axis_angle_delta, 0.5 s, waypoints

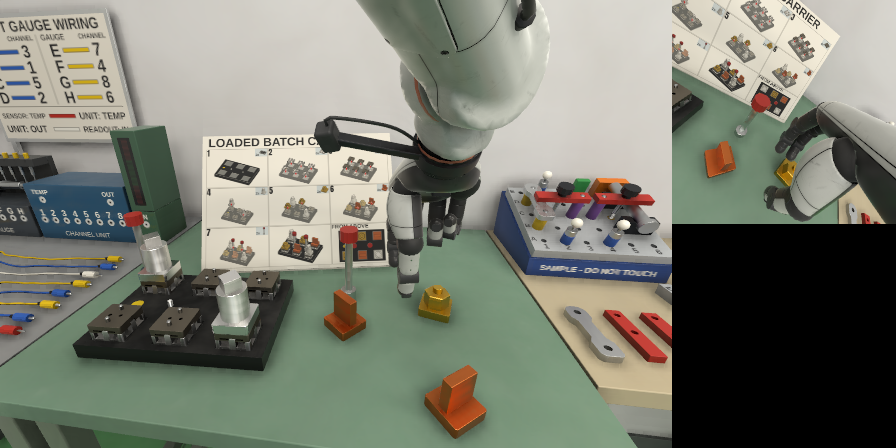R 534 -157 936, -1 0 -100, 100 0 -1, 54, tips 22 29 177, 34 104 178, 9 104 178, -14 57 94, -30 56 85. Base. Camera 127 -115 1180, 91 13 -40, 14 -99 -1

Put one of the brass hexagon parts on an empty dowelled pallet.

position: 5.8 -6.4 -3.3; rotation: 0.03 -0.03 1.00 13.7; gripper: 5.4; thumb: 0.0 0.0 0.0; index: 0.0 0.0 0.0; middle: 0.0 0.0 0.0; ring: 0.0 0.0 0.0; little: 0.0 0.0 -0.1
base: 0.0 0.0 0.0
